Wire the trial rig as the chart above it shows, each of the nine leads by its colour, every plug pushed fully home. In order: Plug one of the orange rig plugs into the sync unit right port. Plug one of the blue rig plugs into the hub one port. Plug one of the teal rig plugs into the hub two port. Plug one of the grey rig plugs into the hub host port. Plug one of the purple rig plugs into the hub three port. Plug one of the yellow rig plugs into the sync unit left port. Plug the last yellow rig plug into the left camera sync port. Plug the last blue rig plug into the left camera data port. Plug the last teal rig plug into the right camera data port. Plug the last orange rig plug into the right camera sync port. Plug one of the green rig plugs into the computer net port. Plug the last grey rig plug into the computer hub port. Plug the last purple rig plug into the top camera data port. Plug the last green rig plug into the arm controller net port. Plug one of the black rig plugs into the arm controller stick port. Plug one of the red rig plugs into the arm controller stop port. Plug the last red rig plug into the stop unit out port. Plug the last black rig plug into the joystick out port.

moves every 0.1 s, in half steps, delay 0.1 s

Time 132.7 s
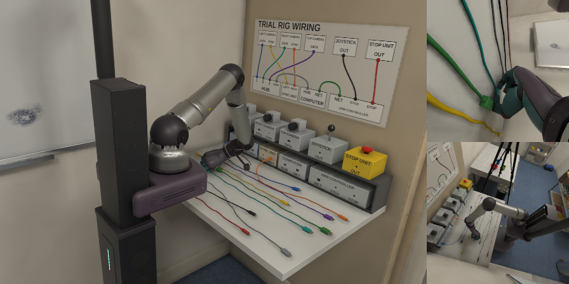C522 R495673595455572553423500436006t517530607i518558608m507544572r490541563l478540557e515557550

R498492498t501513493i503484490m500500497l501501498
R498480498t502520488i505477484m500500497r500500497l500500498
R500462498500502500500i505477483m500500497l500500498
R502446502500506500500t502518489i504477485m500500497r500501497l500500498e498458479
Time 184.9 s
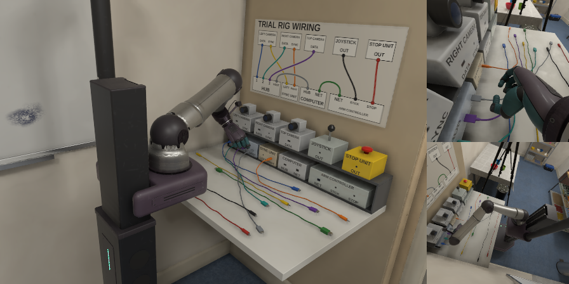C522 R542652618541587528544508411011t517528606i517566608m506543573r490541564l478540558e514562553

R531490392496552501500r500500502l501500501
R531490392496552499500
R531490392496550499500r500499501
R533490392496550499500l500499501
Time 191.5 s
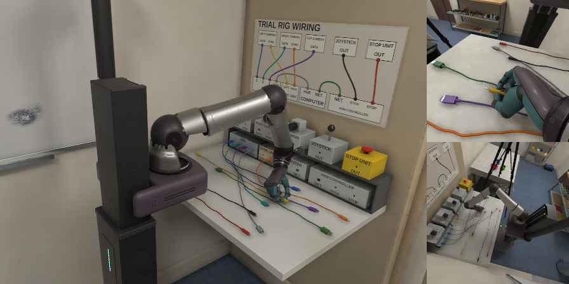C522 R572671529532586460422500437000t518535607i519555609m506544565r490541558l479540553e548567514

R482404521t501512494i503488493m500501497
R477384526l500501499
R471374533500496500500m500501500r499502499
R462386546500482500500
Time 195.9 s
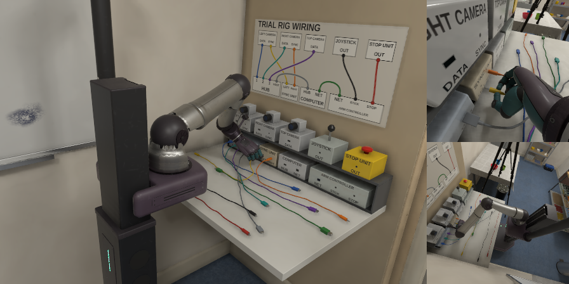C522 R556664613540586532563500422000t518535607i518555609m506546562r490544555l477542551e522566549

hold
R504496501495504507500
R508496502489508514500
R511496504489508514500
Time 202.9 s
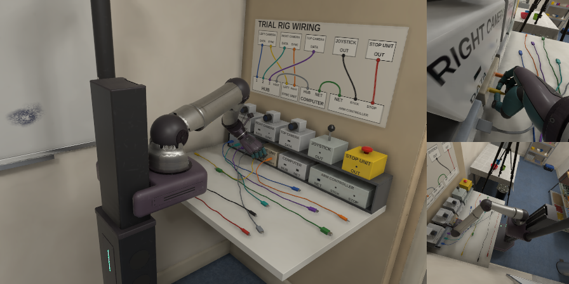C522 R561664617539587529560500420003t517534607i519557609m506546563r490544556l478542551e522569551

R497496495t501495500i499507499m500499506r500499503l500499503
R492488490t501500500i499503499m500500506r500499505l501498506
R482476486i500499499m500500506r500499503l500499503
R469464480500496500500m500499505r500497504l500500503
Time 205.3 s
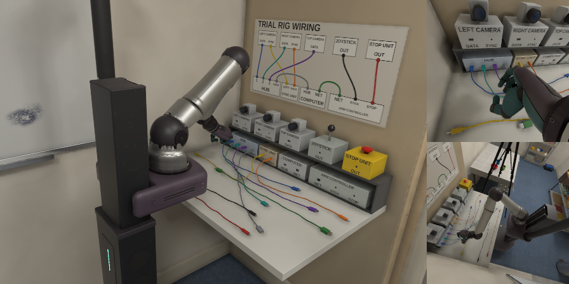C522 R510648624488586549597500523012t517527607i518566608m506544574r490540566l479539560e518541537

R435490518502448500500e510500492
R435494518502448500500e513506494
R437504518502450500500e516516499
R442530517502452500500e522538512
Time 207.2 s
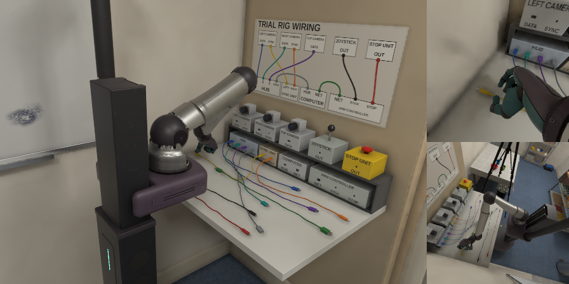C522 R489664630464586536571500571012t517527607i518566608m506544574r490540566l479539560e526558542

R472526529500508500500
R471530531502510500500
R475532524
R483532515502506500500
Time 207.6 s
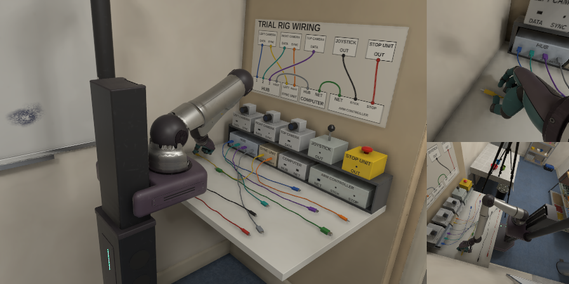C522 R485668634465586538573500568012t517527607i518566608m506544574r490540566l479539560e523561546

R492528509500504500500
R496522501
R498516500
R498512498
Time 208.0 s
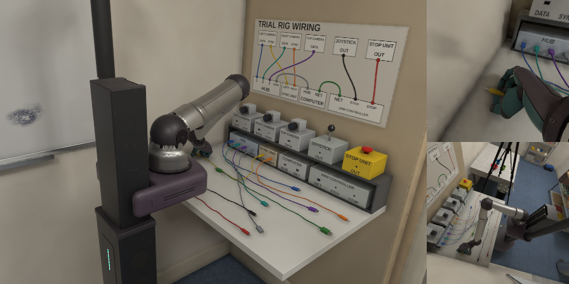C522 R483673636466586539575500566012t517527607i518566608m506544574r490540566l479539560e521566550

hold
hold
hold
Rt500505500i500495500
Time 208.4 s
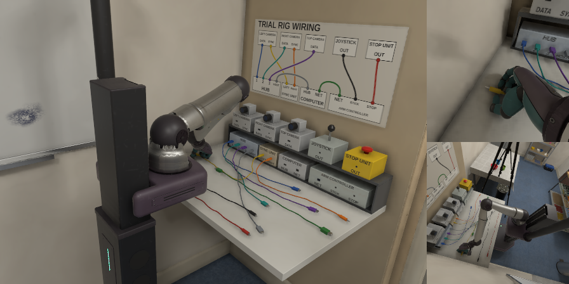C522 R483674636466586539575500566012t517528606i518566608m506544574r490540566l479539560e521568550

R500502498
hold
Ri501495500
Rt499502500
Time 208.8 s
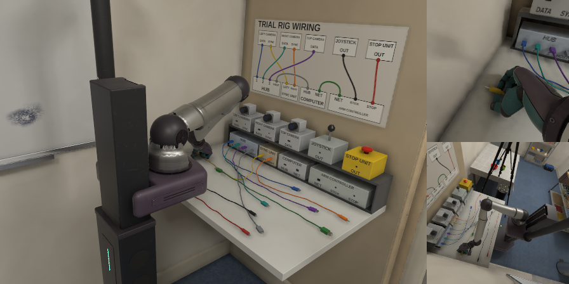C522 R483674637466586539575500566006t518532606i518561607m506544574r490540566l479539560e521568550

Ri500495500
Rt499503500i500495500
Rt500499500i499500500
Rt500502499i501498499m500500499r500500499l500500499
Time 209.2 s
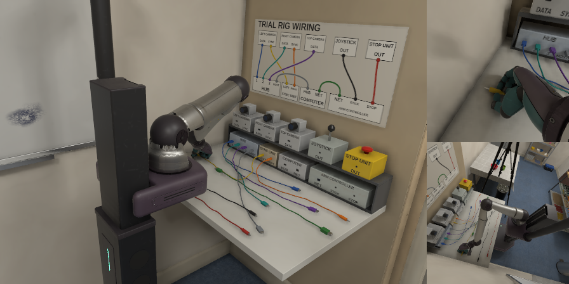C522 R483674637466586539575500566002t518533606i518557608m506544574r490540566l479539560e521568550

Rt500505498i501495498m500500497r500500497l500500498
Rt500507497i501494497l501500497
Rm500500497r500500497
Ri501494497m500500497r500500497l501501497
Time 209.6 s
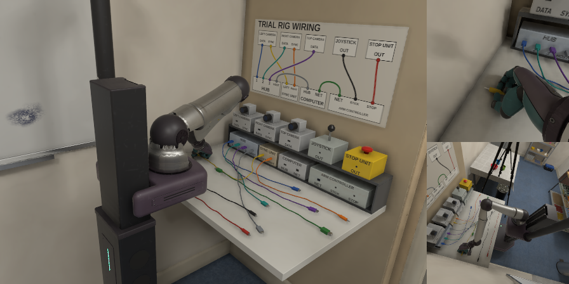C522 R483674637466586539575500566001t518534606i519556607m506544571r490540563l479539557e521568550

Rm500500497r500500497
Rm500500497r500500497l500500498
Rm500500497r500500497l500500498
hold
Rm500500497r500501498l500501498
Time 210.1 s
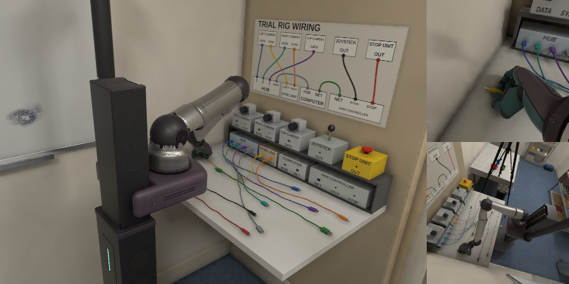C522 R483674637466586539575500566000t518535606i519556607m506544566r491540559l479540553e521568550

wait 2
R499490496t501512494i502489494r499502499l500501499
R499476496t502519489i504483489l500501500
R501458496500502500500t502521487i504481486m500501499l500501499
R505442497502506500500t502517490i503484489m500501498r500501498
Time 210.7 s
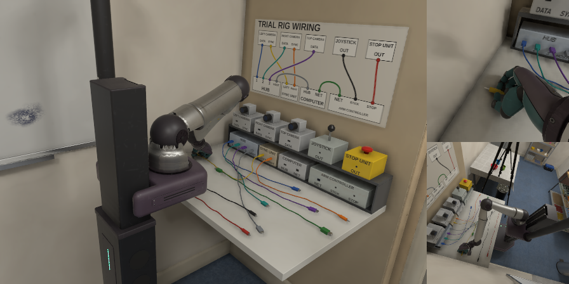C522 R483674636466586539575500566000t518535606i519556607m506544564r490542557l479541552e521567550

R511428496502514502500t501513494i502487493m500501498l500501498
R520420494501524504500t501511495i502489494r500501498e490438480
R528426491499534504500e489444482
R534438490499542506500
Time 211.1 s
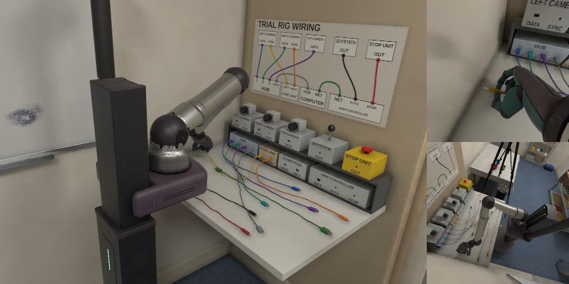C522 R485664636468585541579501561000t517535607i521556608m506545562r490543555l478542550e520558548

R537452489501546506500
R537462489501548506500t503512493r500500501l500499501
R537468489501550506500
R537472489501550506500
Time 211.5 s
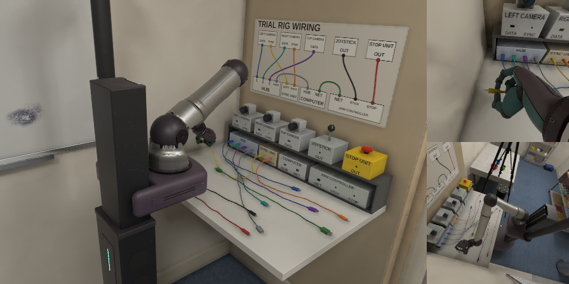C522 R491655635475584548591503541000t517535607i523555608m506545562r490543555l478542550e518552546

R539472489501550506500i498489493
R541472490501550506500t503512493
R538472491500550508500
R538472491500550508500
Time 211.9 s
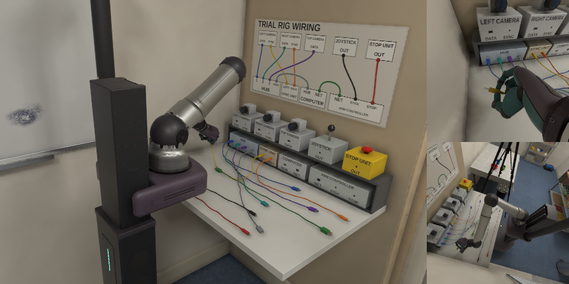C522 R497651634486583554599507514000t517535606i519555608m506545562r490543556l478542551e516550546

R536472491498550508500i502490494
R538472491499550506500
R538470491499550506500
R538470491501550506500
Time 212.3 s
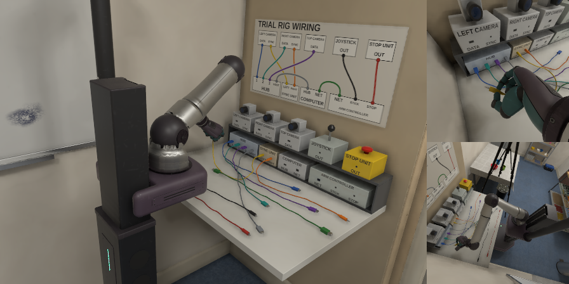C522 R504646633498583556598511487000t518535606i519555608m506545562r490543556l478542551e515549546

R538470491501550506500
R536472491501550506500
R536472493501550506500
R538472493501550506500
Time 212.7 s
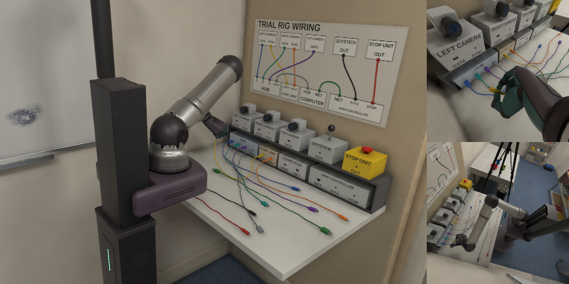C522 R511642632510583555591515461000t518535606i519555608m506545562r490543556l478542551e514549547

R544472496501550506500
R551472502501548506500
R560474514501546506500
R568476526499540506500
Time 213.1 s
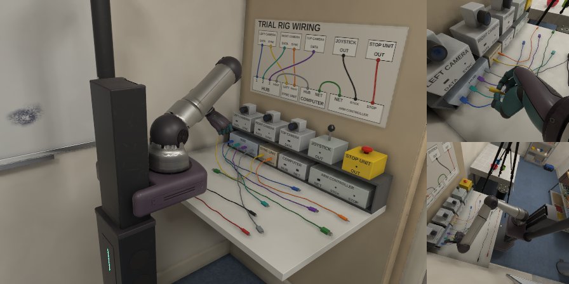C522 R518638632522583551576518438000t518535606i519556608m506545562r490543556l478542551e513551549

R569482534499528504500
R561490534500518502500
R549494530
R538496524
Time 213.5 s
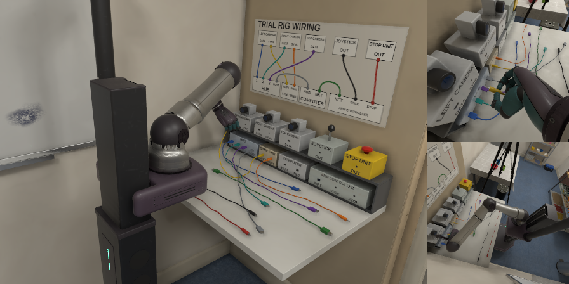C522 R529635637529584546563520425000t518535606i519556608m506545562r490543556l478542551e512556552

R524496515
hold
hold
hold
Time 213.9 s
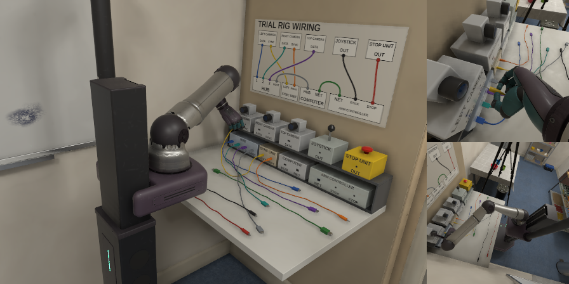C522 R534635640529584545562520424000t518535606i519556608m506545562r490543556l478542551e512559554

hold
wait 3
R502496498496498507500
R504496501491496513500
R506496501486496518500
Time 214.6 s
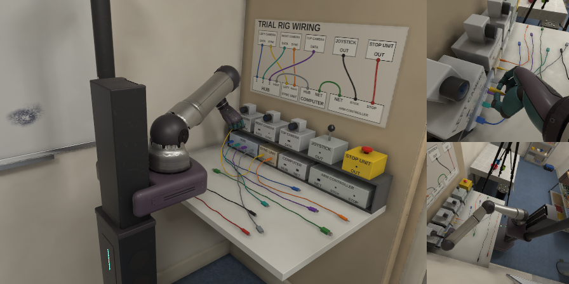C522 R534635640528585545562520424000t518535606i519556608m506545562r490543556l478542551e512559554

R508496502486494518500
R506498503489496514500
R507498504
R507498504
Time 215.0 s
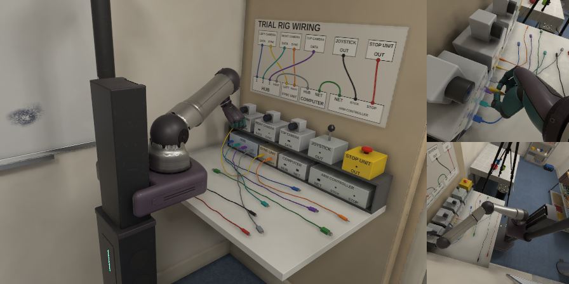C522 R534635641519590539562520424000t518535606i519556608m506545562r490543556l478542551e512562555

R508498502
R508498502
R508498502
hold
